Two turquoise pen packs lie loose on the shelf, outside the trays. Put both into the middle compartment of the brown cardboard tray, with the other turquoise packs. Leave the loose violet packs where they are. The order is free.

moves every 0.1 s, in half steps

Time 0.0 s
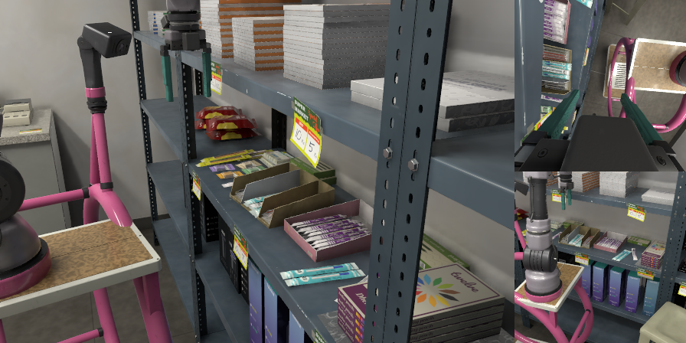C521 R460553510500600500414500449080e385469452

R499498502500500500460
R503506495498496499460
R509516484498490496460
R517528470496482492500
R525540459494476488500
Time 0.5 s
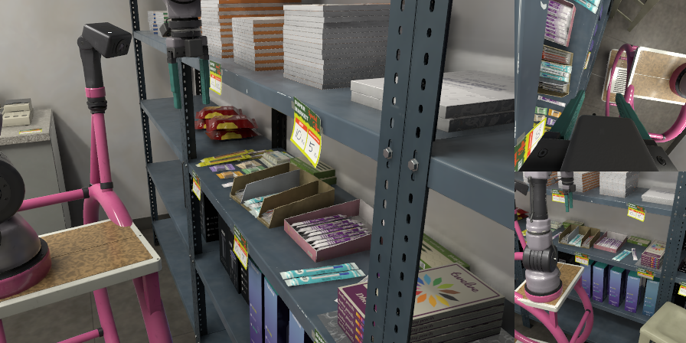C521 R463558505504600498419502441044e385468452

R529550452492470487474
R531554446490468486500
R532554444490466486500
R532554444492466484500
R534554446492466484500
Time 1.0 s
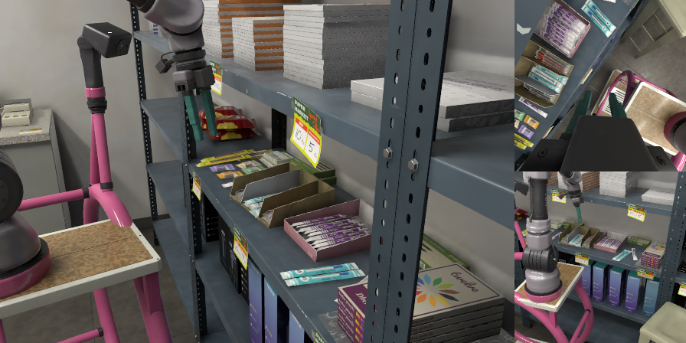C521 R471571493516598494438506421033e385468450

R534554446492466484500
R536554447490466486500
R537552448489468485500
R540552450490466483500
R543552454492466484500
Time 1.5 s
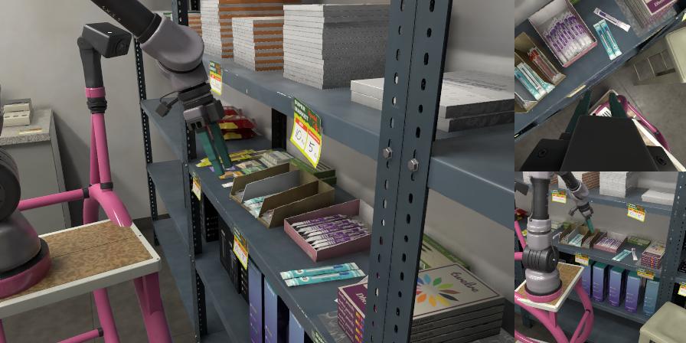C521 R483587477533594494470505405033e389469450

R546550457490466486500
R547548458490466486500
R552550458493468483500
R559552459494472481500
R569556458497476480500
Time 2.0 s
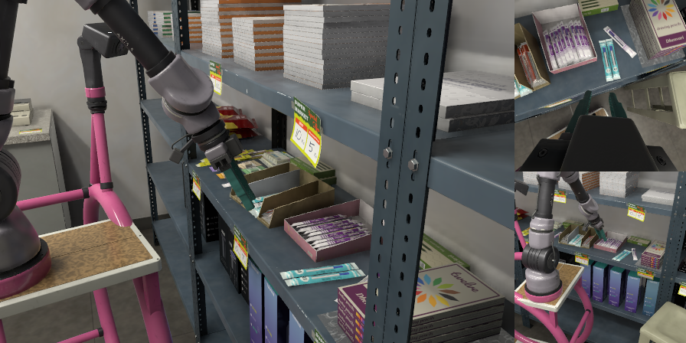C521 R497601466548588499498501400033e402472453

R577558457499480477500
R583558459502482477500e594544557
R589554465501480474500e604554547
R592550465503484475500e606560531
R587544474502484477500
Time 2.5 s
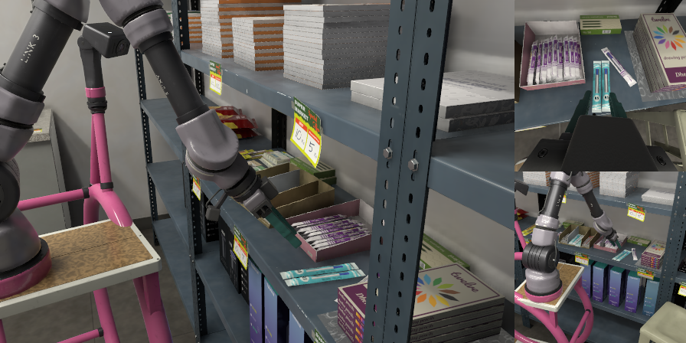C521 R520616457564576511515501401033e427484464

R573536481501488481500
R552524486500492486500
R530512492500494493500
hold
hold
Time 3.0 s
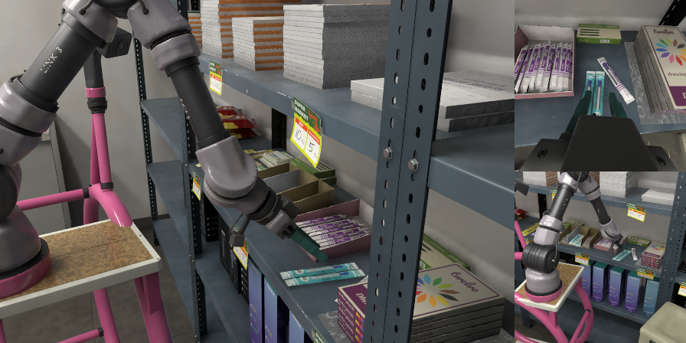C521 R530621454569571515522500402033e440493465

hold
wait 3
R498496503
hold
hold
hold
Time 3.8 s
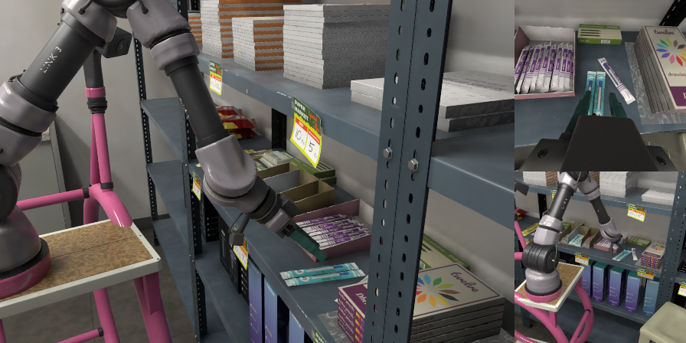C521 R530621454569571515522500402033e440492465

R502510497
R508522496
R512534494
R513538495
R509536494
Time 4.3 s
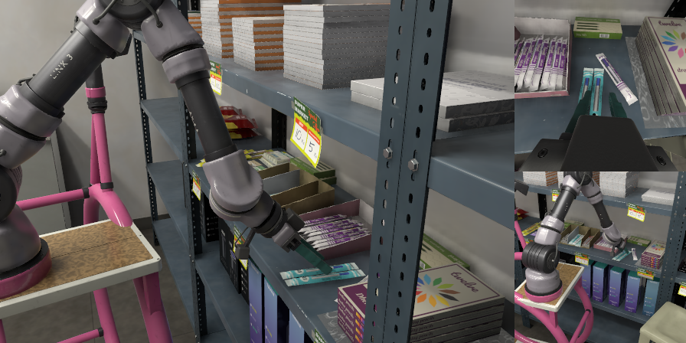C521 R532629453569571515522500402033e446498465

R504528498e525526513
R500522500
R500518500
R499508494
R500502493
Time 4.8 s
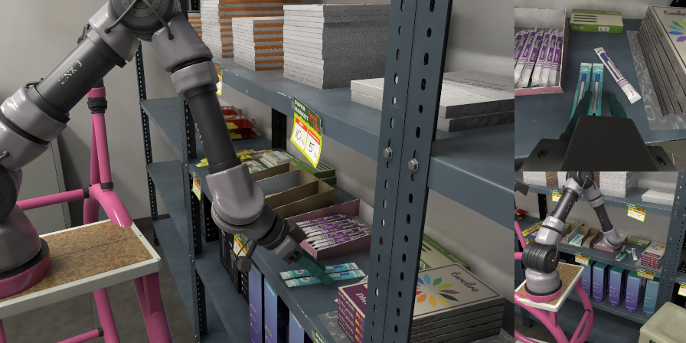C521 R533634452569571515521500402033e450503467

R501500488
R502498487
R501498488
R500498493
R500496500500496500500
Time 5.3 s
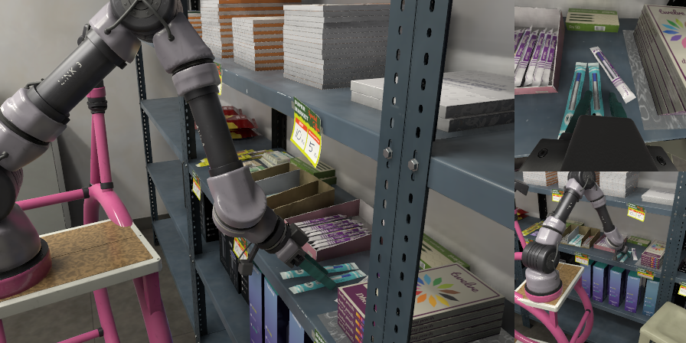C521 R534634449569571515522500402033e451503465

R501492506500492500500
R503488510500488500500
R503486512500484500500
R505488511498486499500
R501492508501490498500
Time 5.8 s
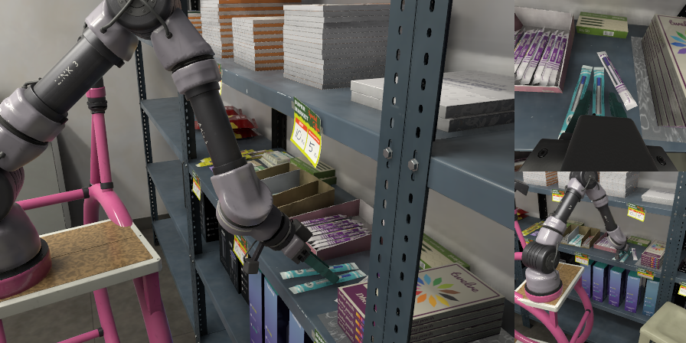C521 R535632451567571522532500405033e451502461

R500496507
R499496502500498500500
hold
hold
R500506500500498500500
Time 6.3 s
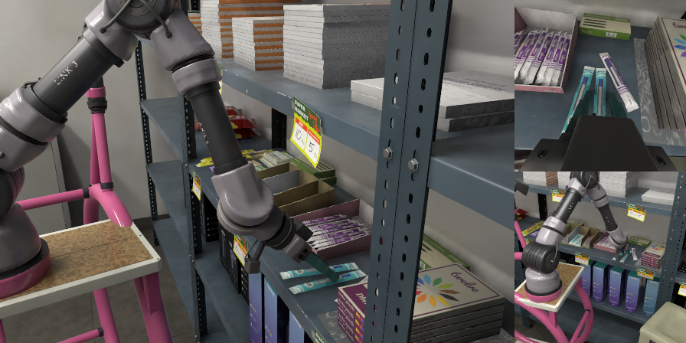C521 R535632452566571524534500406033e451501460

R500512500500496500500
R500514500500496500500
R499512502500496500500
hold
R499500502
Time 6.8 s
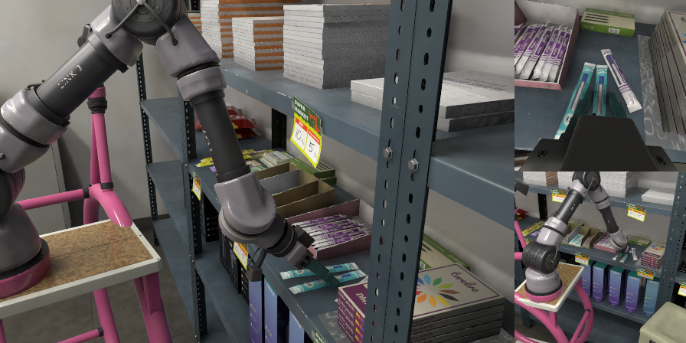C521 R535635452565571526537500407033e454504459

hold
R499498502500500500497
R499498502500500500496
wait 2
R499498502500500500497
hold
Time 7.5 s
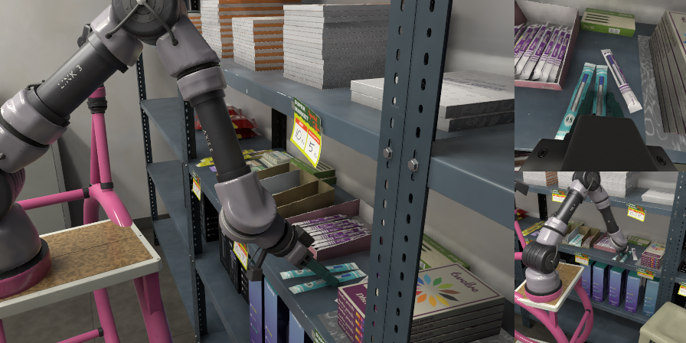C521 R535635452565571526537500407026e454504459

R497498500500500500497
hold
hold
hold
hold
hold
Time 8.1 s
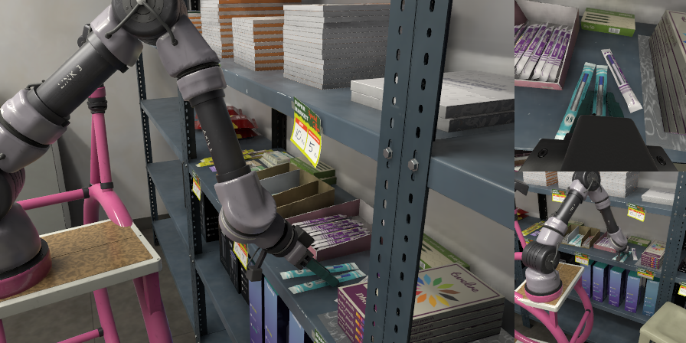C521 R535635452565571526537500407026e454504459

R499480502e488490506
R499460502
R494438501
R490424500
R480420520500500497500
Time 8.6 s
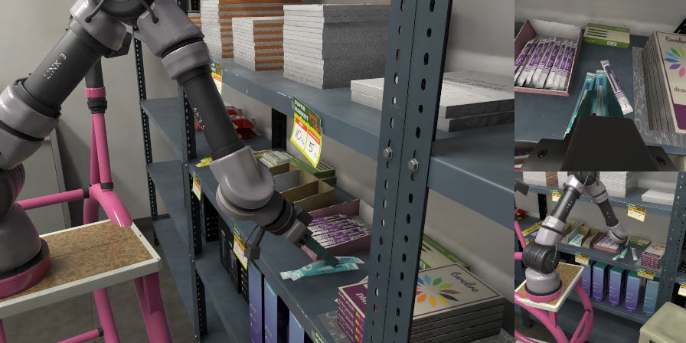C521 R534621453566571526537500407026e446496458

R471426543e433448514
R465452573501498498500e444464534
R462478591502498497500e457480546
R461494600502498497500e467490553
R462496601501498496500
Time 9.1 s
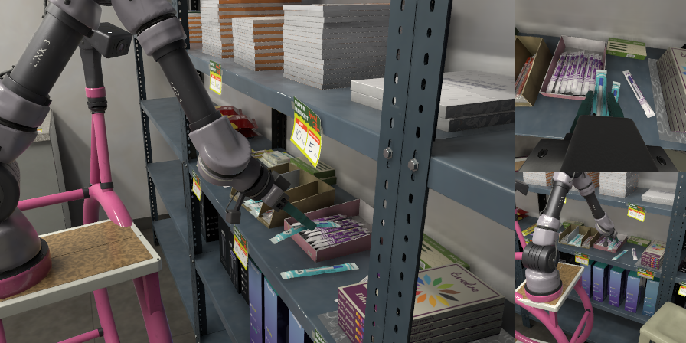C521 R525613473567569528538500408026e432487466

R462496601501498496500
R461496600
R461496600502498497500e461498561
R459496601502498497500
R462496601501498496500
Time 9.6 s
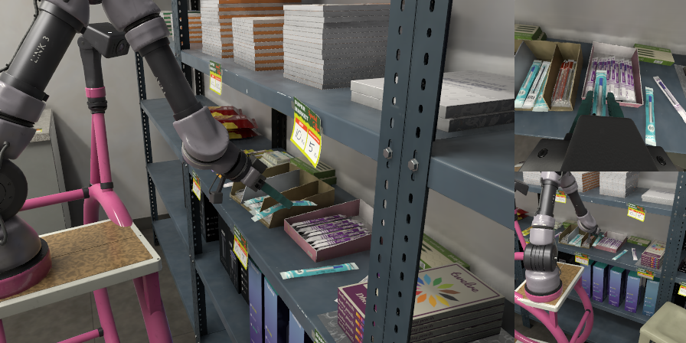C521 R515613497569567530540500408026e422486481

R461496600501498496500
R461496600502498497500
R461496600502500497500e451510561
R461496600502500497500e448514566
R459496601501498496500
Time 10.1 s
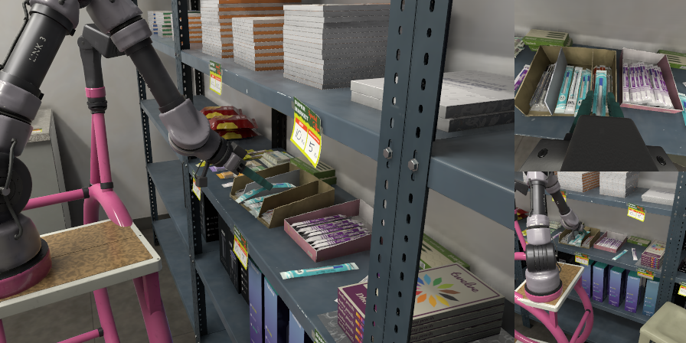C521 R504612526570564531541500409026e410488497

R465496593501498496500
R468496583501498496500
R475496563
R483498542501500498500
R492498521
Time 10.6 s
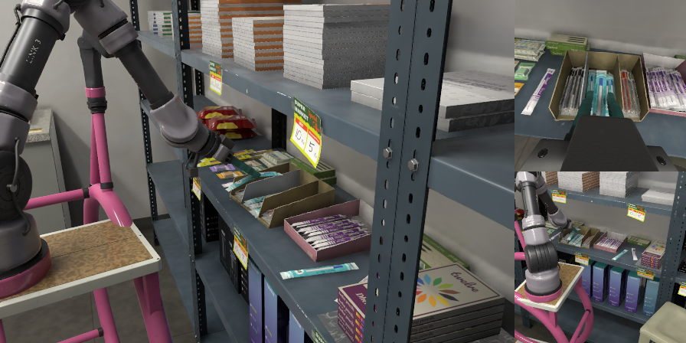C521 R497611543572562533541500409026e399492507

hold
hold
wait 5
R514508505
R529518511
R548530519
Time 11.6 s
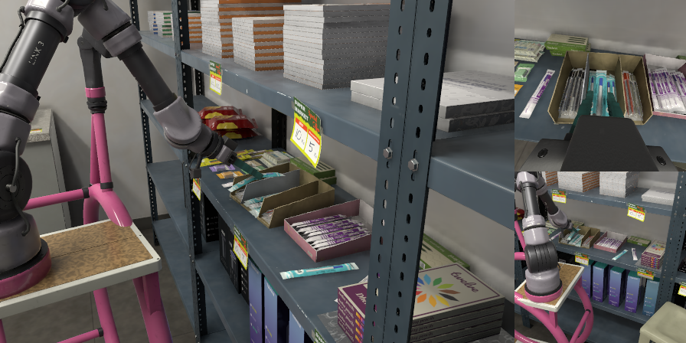C521 R500613544572562533541500409026e401494509

R559536527
R557540526e547548531
R545540520e540544526
R525538513499500502500e532534518
R514536505498500506500e526524511
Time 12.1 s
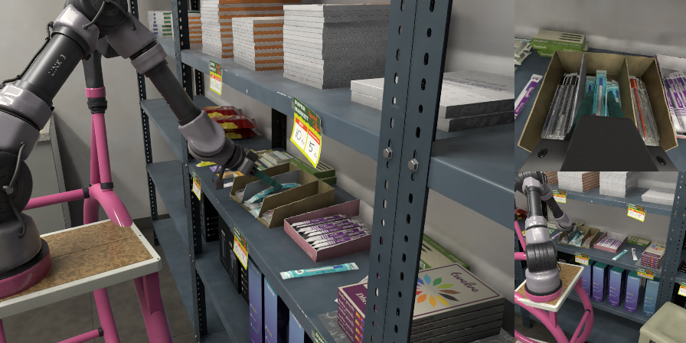C521 R513624550571562532541500409026e412505516

R503532502498500506500e520520507
R500528500498500503500e517516504
R497516500499498502500e509510504
Re504504501
hold
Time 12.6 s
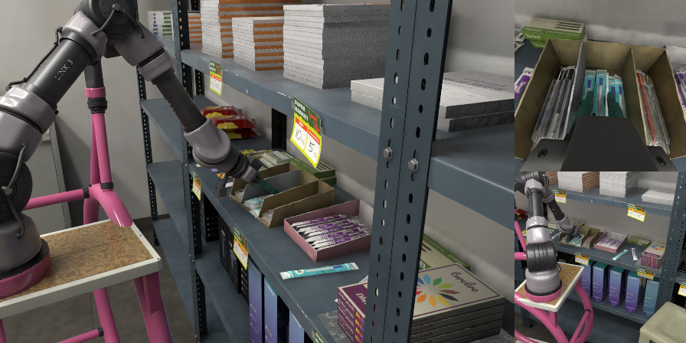C521 R513630550569565532542500409026e416509517

hold
R499498502500502500509
hold
R497498500500500500500
R498498499
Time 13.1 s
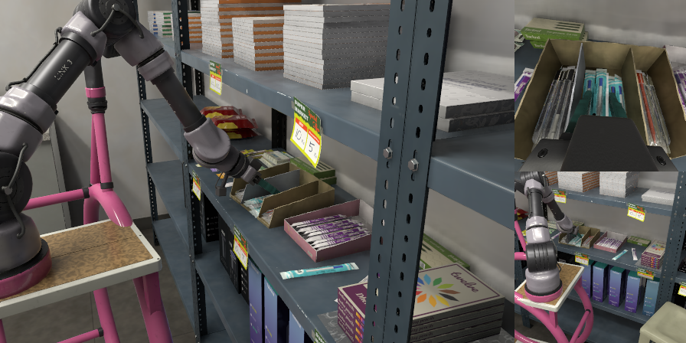C521 R514630550569565531541500409033e415509518

R498496499
R494486498
R486472495
R473460490
R460454484
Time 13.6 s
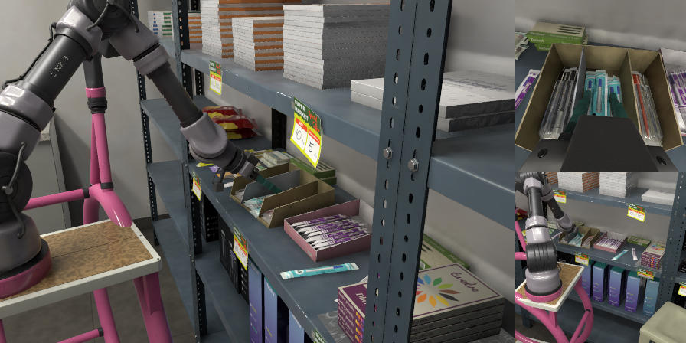C521 R512626549569565532542500409035e412504515

R451456480
R450458477
R458466483
R471476489
R485488494
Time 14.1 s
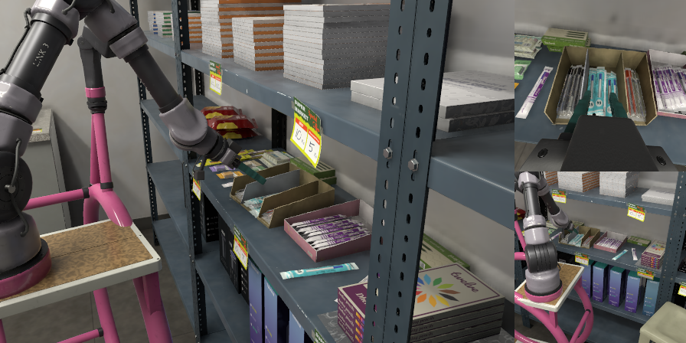C521 R501616545569565532542500409035e403494509

hold
hold
hold
R506500482500502500507
R512500462
R519502435499504502500
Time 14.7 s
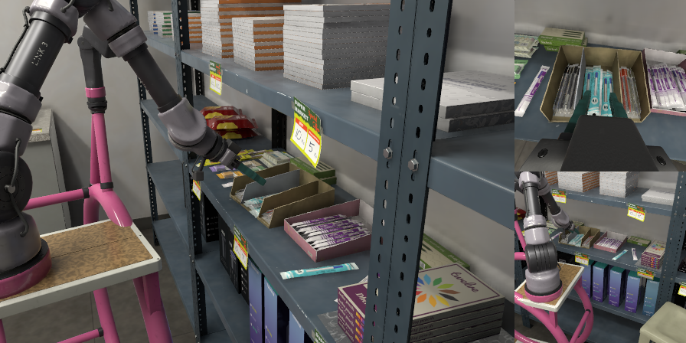C521 R501616540569565531541500409035e404493507

R525504417499506502500
R530504403499508504500e542490459
R531504399499508504500
R533504396499508502500
R533506396499508502500
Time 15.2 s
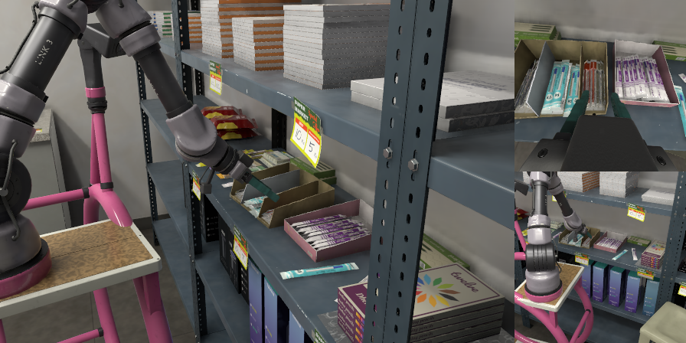C521 R509617515570567526534500406042e415491496

R533506396499508502500
R530506396498508503500
R531504394498508503500e542498449
R533504396500508503500e540500447
R533504396500508503500e541502446
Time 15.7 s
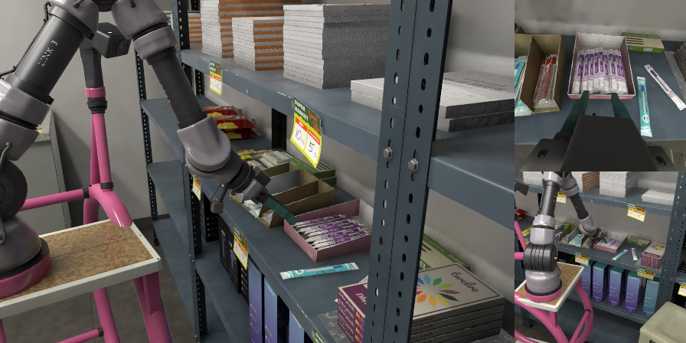C521 R518619488570569520528500404042e427490482

R532504397499508502500e540504445
R530504403498506503500e534504448
R526504413499506502500
R519502432499506502500
R513500455
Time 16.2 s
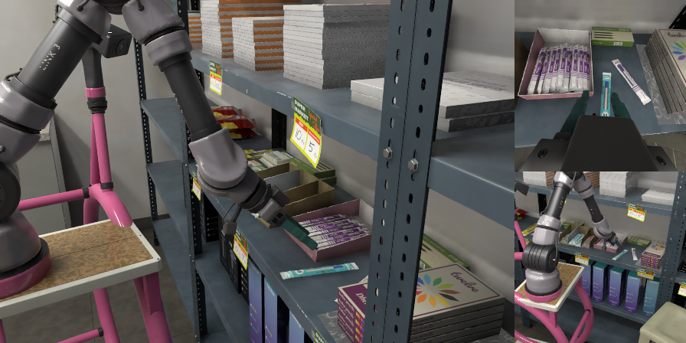C521 R526620464569570515522500402042e436491469

R505498479
hold
R499498502
hold
R500500500
R506510502
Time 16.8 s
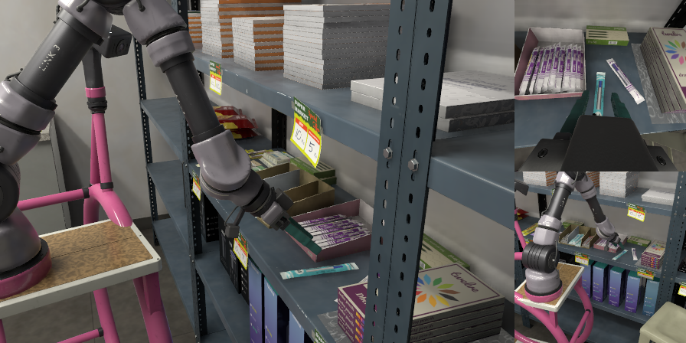C521 R527621461569571515521500402042e437491467

R512524504
R518536506
R519544504
R515540503e534536517
R508532503e527530517
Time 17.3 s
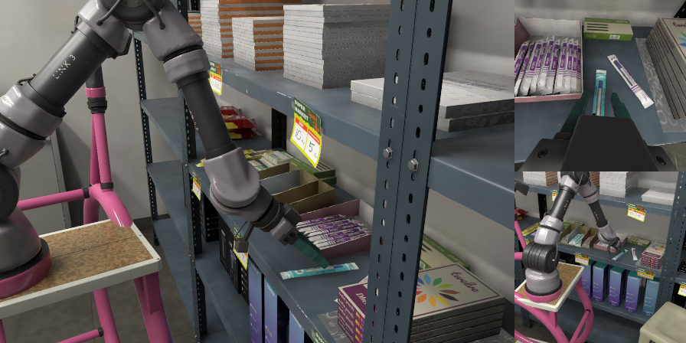C521 R532630462569571515521500402042e446499471

R502526504
R500522500
R497512500
hold
R499498502
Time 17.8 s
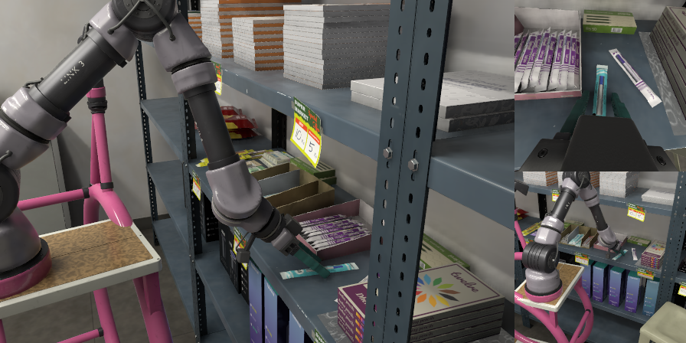C521 R532635462569571515521500402042e449503473

R500498500500500500497
hold
hold
hold
R497496500500500500497
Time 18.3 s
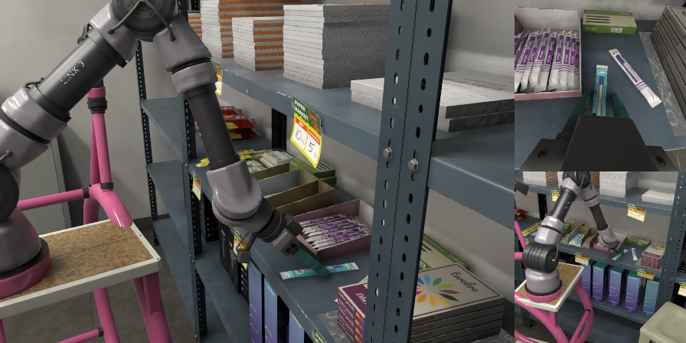C521 R532635462569571515521500402039e449503472

hold
R499498502500500500497
hold
R499498502500500500497
hold
